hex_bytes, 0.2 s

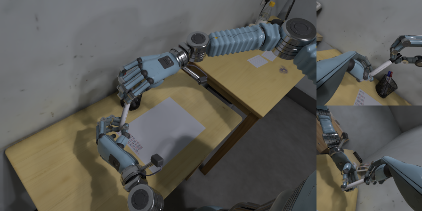R 3 439 388, -48 87 -9, -61 -41 -68, 4, tips 14 83 125, 25 103 127, 6 103 127, -11 96 122, -28 99 106. L -21 534 354, 35 28 89, 93 0 -37, 9, tips 14 -75 126, 25 -100 127, 7 -101 128, -11 -95 123, -28 -97 106. Camera 665, 14 76 63, 98 -18 0

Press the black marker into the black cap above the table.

7DC808797800800800FFF800800800800800800800800800800800800800800800800800800800800800FFA800800800800800800800800800800800800800800800
